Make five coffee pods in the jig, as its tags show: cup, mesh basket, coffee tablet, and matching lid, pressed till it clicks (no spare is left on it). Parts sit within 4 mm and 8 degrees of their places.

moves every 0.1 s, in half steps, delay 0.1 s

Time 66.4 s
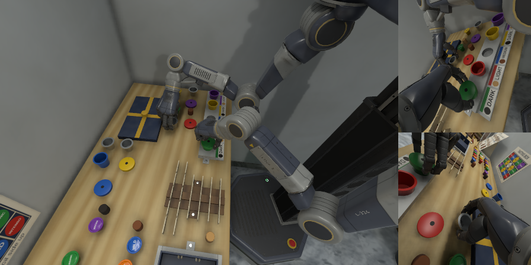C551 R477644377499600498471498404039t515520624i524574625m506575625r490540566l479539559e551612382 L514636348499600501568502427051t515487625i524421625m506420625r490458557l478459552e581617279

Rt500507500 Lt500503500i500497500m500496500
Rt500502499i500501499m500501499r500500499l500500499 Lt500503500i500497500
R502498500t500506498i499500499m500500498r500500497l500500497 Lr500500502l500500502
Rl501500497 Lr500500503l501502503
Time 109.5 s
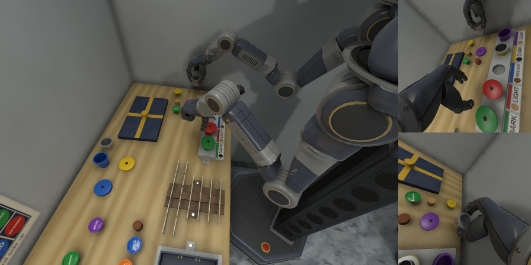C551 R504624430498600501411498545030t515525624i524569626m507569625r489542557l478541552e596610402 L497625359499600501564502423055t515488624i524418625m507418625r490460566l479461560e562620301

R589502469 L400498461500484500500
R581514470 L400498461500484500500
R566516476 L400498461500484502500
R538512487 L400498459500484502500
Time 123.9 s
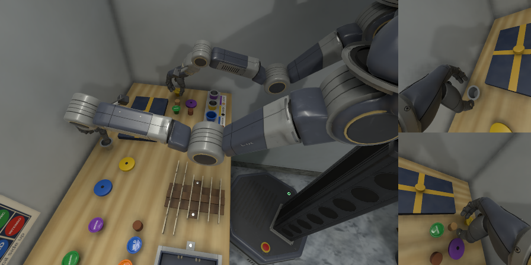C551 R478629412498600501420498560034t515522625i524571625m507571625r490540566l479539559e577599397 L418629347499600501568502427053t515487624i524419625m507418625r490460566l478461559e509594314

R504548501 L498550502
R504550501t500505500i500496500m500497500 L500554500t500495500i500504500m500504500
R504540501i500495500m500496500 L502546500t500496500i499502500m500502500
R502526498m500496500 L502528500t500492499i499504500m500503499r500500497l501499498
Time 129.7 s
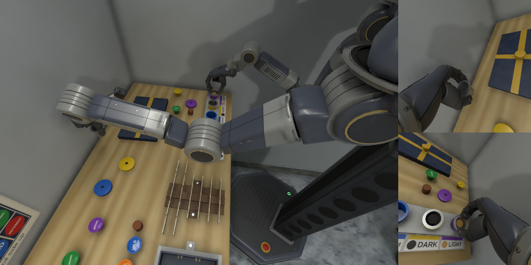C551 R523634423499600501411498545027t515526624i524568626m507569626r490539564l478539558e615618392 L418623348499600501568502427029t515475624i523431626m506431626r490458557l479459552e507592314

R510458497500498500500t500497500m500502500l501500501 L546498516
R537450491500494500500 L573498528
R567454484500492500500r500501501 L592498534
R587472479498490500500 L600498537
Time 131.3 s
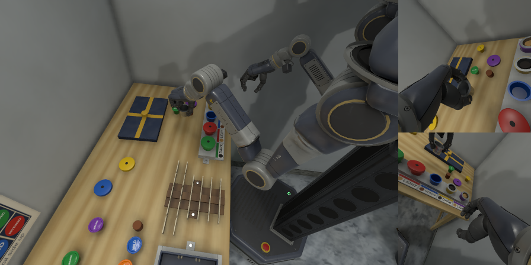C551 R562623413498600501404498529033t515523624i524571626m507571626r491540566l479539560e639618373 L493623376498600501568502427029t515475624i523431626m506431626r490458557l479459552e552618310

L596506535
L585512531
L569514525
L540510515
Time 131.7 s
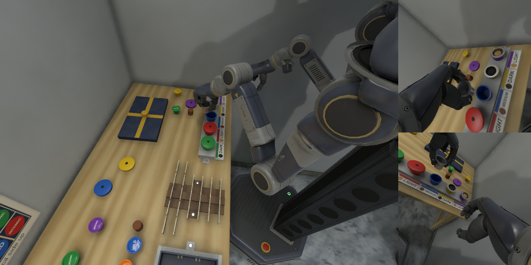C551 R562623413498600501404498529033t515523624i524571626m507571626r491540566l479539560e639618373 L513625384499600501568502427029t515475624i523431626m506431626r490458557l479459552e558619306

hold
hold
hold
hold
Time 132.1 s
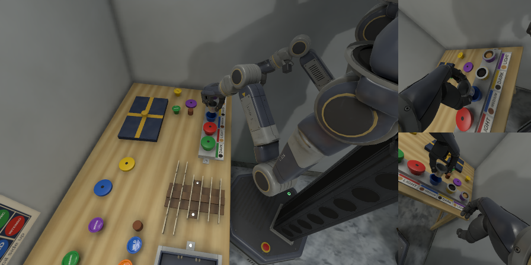C551 R562623413498600501404498529033t515523624i524571626m507571626r491540566l479539560e639618373 L519626386499600501568502427029t515475624i523431626m506431626r490458557l479459552e558619305

hold
L501498496
L499500496
hold
hold
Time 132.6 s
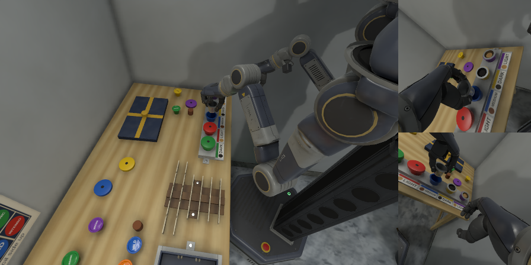C551 R562623413498600501404498529033t515523624i524571626m507571626r491540566l479539560e639618373 L518626386499600501568502427029t515475624i523431626m506431626r490458557l479459552e559619305

hold
L502510498
L502524498
L502528496
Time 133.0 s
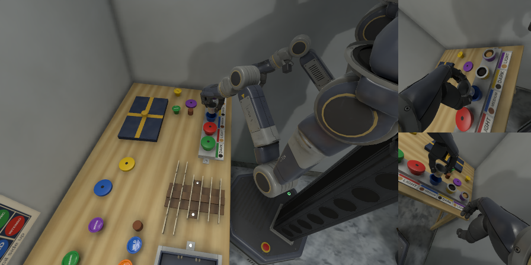C551 R562623413498600501404498529033t515523624i524571626m507571626r491540566l479539560e639618373 L518628386499600501568502427029t515475624i523431626m506431626r490458557l479459552e559619305

L502526496
L500522498
L500518498t500494499i500503499m500503499
L500510498t500498500i500501500m500501500
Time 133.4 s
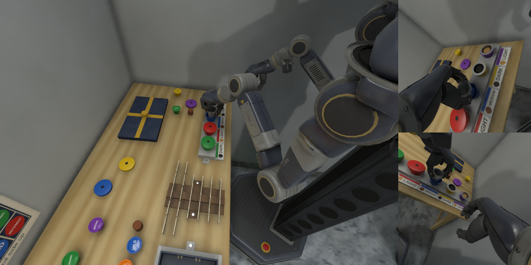C551 R562623413498600501404498529033t515523624i524571626m507571626r491540566l479539560e639618373 L518634386499600501568502427029t515475624i523431626m506431626r490458557l479459552e561619301

Lt500501500i500499500m500499500
Lt500502500i500498500m500498500
Lt500503500i500496500m500496500
Lt500504500i500495500m500495500
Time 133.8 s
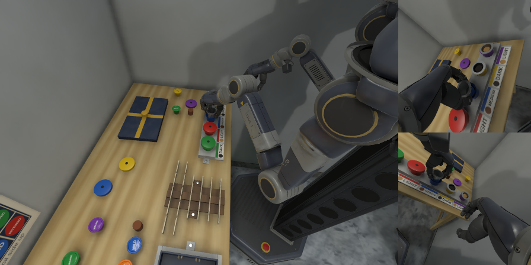C551 R562623413498600501404498529033t515523624i524571626m507571626r491540566l479539560e639618373 L518635386499600501568502427033t515477625i524429626m506429626r490458557l479459552e562619301

Lt500508500i500491500m500492500r500500503l500500502
Li500494500r500500504l500500503
Lr500501504l500501503
Lr500500503l500501502
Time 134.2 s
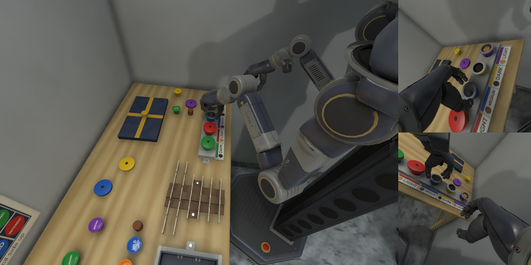C551 R562623413498600501404498529033t515523624i524571626m507571626r491540566l479539560e639618373 L518635385499600501568502427048t514484625i524421626m506421626r490458560l478459554e562619301

Lr500502504l501502504
hold
Lr500501503
Ll500500502
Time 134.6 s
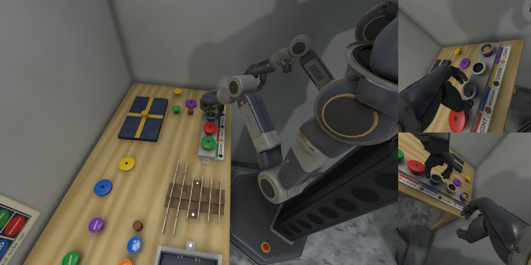C551 R562623413498600501404498529033t515523624i524571626m507571626r491540566l479539560e639618373 L518635386499600501568502427049t514486625i524421626m506420626r490460565l479461559e562619301

Lr500500501l500500501
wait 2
R484500496 L500476498t501503500i500497500m500498500
R465502491 L495452493t501504500i500496500m500496500
R443502487 L471446474500502500500t500507500i500493500m500493500
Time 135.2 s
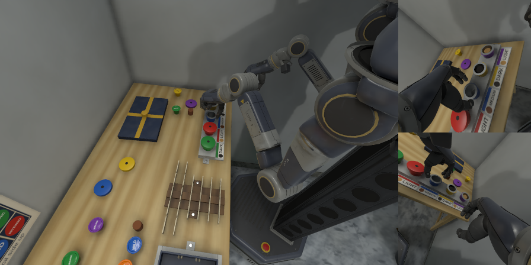C551 R559623413498600501404498529033t515523624i524571626m507571626r491540566l479539560e638618374 L518631385499600501568502427052t515487625i524420626m506419626r490460566l479461559e561619302

R428502483 L446454451500506500500
R418500479 L430472436500506500500t500504500
R416500477 L422490429500506500500
R416502477 L421498427500506500500
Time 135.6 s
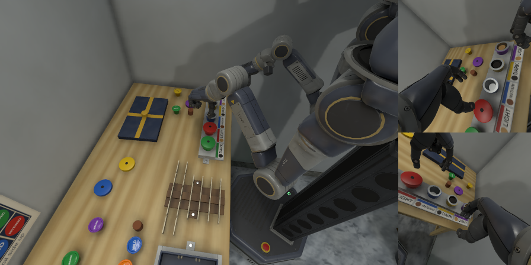C551 R543624409499600501404499529033t515523624i524571626m507571626r491540566l479539560e629619383 L505623374499600501565502424064t515493625i524414626m506413626r490460566l479461559e559619304

R418502479 L421498427500506500500
R418502481 L420498429500506500500
R418502481 L420500429500508502500
R418502479 L420500429500508502500
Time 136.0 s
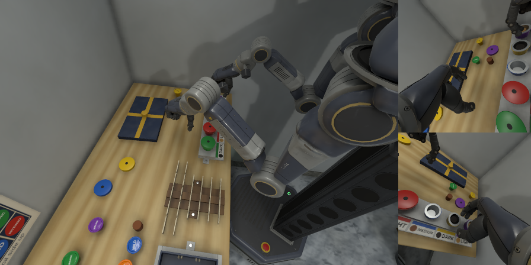C551 R524625404499600501404499529033t515523624i524571626m507571626r491540566l479539560e615618392 L487623358499600502562502421064t515493625i524414626m506413626r490460566l479461559e556619305

R418502479 L420498429500506500500
R418508479 L420498429498506500500
R420512480 L422498429498506502500
R434516483 L432498437500506502500
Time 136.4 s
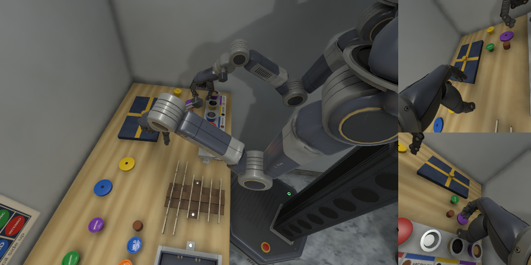C551 R505626400499600501404499529033t515523624i524571626m507571626r491540566l479539560e600614396 L469623343499600501557501418064t515493625i524414626m506413626r490460566l479461559e545616308

R449516487 L444498448500504500500
R472510494 L470498470
R494502499 L493496491
L504498501500500502500
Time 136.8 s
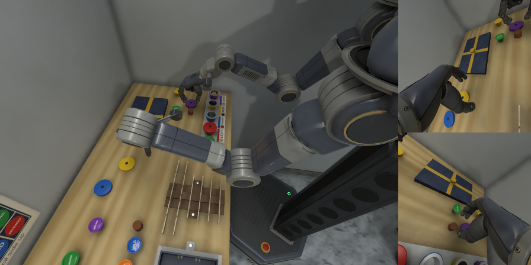C551 R495629397499600501404499529033t515523624i524571626m507571626r491540566l479539560e592610397 L459623333500600502555502417064t515493625i524414626m506413626r490460566l479461559e535613308

hold
hold
hold
L502498500
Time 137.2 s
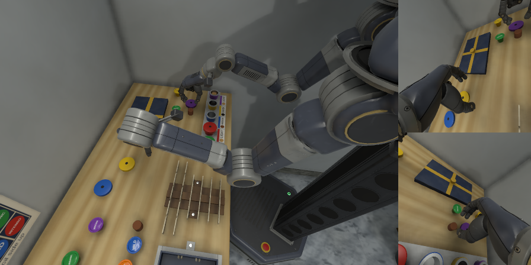C551 R495629397498600501404498529033t515523624i524571626m507571626r491540566l479539560e592610397 L459623333499600502555502417064t515493625i524414626m506413626r490460566l479461559e535613308

hold
L504496502
hold
hold
hold
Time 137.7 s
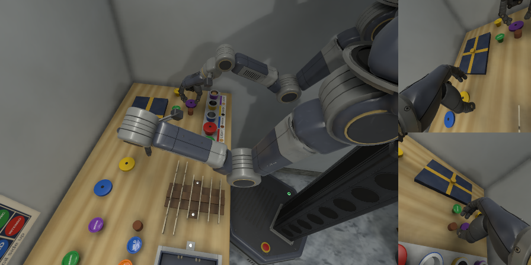C551 R495629398498600501404498529033t515523624i524571626m507571626r491540566l479539560e593610397 L459623334499600502555502417064t515493625i524414626m506413626r490460566l479461559e535613308

R502516500
R502534500
R504546501
R504550501t500504500i500495500m500495500
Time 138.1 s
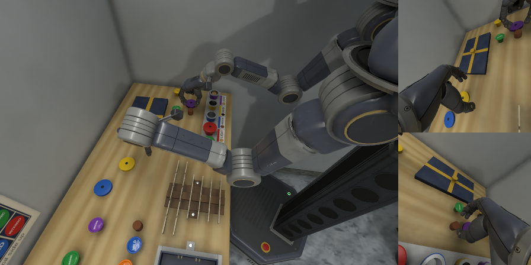C551 R495634398499600501404498529033t515523624i524571626m507571626r491540566l479539560e594611396 L459623334499600502555502417064t515493625i524414626m506413626r490460566l479461559e535613308

R502542500t501504499i500498499m499498499
R502528500t501508499i500496499m499496499r500500497l500500498
R502512500t500501500i500499500m500499500r499500500l500499500
Rt500503500i500497500m500497500r499500499l500500499
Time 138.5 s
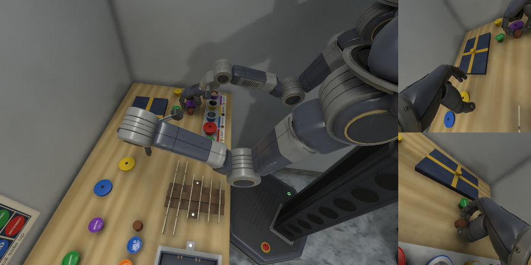C551 R495643398499600501404498529024t515528624i524567625m506567625r491540565l479539559e597612395 L459623334499600502555502417064t515493625i524414626m506413626r490460566l479461559e535613308

Rt500499501i500499501m500499501r500500502l500500501
Rt500502500i500499500m500499500r500501500
Rt500506499i500497499m500497499r500501498l500501498
R502496500t500507499m500496499r500500497l501500497 L500500498
R502480500r500500497l501500497 L491500491500492500500
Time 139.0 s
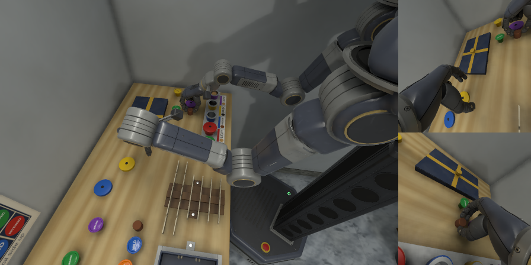C551 R495643398498600501404498529021t515529624i524565625m506565625r490541565l479539559e597612395 L459623334499600502555502417064t515493625i524414626m506413626r490460566l479461559e535613308

R502460500i499497500r500500497l501500498 L479500479500484500500e491496509
R504436499t501506499m500496499r500500497l500500498 L462500467500476500500
R511420495i499496500r500500497l500500498 L451502457500470500500
R532430484498500500500t501507498l500500498 L446502453500466500500
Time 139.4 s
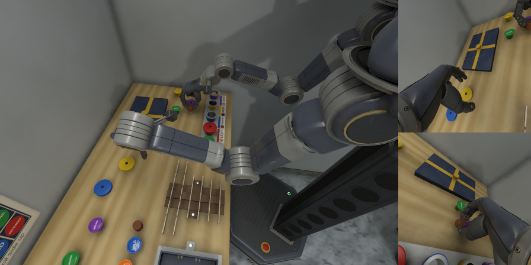C551 R495635398498600501404498529019t515530624i524565625m506564625r490540561l479540555e595611396 L454623329499600501564502423064t515493625i524414626m506413626r490460566l479461559e533612309

R558450471 L446502453500466502500
R575478463t500507498i500496499r500501498l500501498 L448504453498466502500
R580498460 L448504453498466502500
R573508465 L447508455500466502500
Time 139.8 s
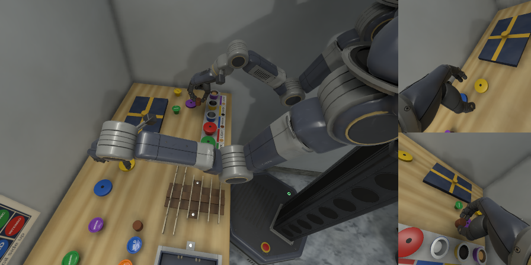C551 R506623392498600500404498529019t515530624i524564626m506564625r490540559l479540553e598613395 L441625318499600501582501442064t515493625i524414626m506413626r490460566l479461559e528610309

R560510471r499502499l500501500 L447512455500466502500
R535508482 L453516460500468500500
L462516467500474500500
L478510481498486502500
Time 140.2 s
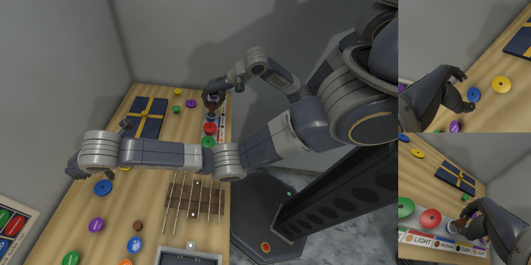C551 R518625386498600500404498529019t515530624i524564626m506564625r490542557l478541552e609617391 L429628308499600501594501465064t515493625i524414626m506413626r490460566l479461559e523607308

hold
L504496501500500502500
hold
hold
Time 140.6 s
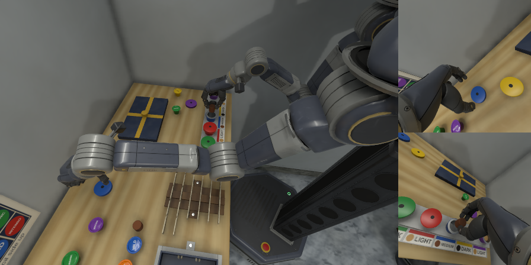C551 R518625386498600500404499529019t515530624i524564626m506564625r489543557l478541552e609617391 L426629306498600500596502471064t515493625i524414626m506413626r490460566l479461559e522606308

hold
R504512501 L502520500
R506526499 L502544502
R506530499 L502562500
